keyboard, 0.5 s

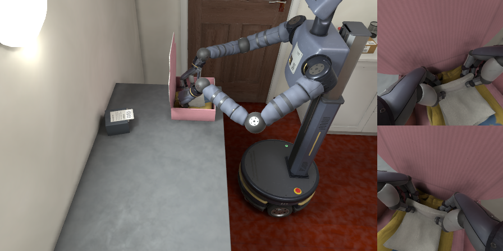R 7 1027 1315, 12 89 -44, -99 16 5, 0, tips 15 40 123, 21 54 126, 4 55 125, -12 49 121, -27 51 110. L 3 1027 1234, 16 89 43, 99 -15 -5, 0, tips 16 -39 124, 21 -55 126, 4 -53 125, -12 -52 121, -28 -50 109. Base. Camera 1879, 1 70 71, 100 -1 0

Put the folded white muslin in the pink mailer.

R> z10 thumb -1 -15 3 index 1 11 2 middle 0 7 1 ring 0 9 1 little 0 9 0 L> z10 thumb -1 15 4 index 0 -11 3 middle -1 -9 2 ring 0 -6 0 little 0 -9 0
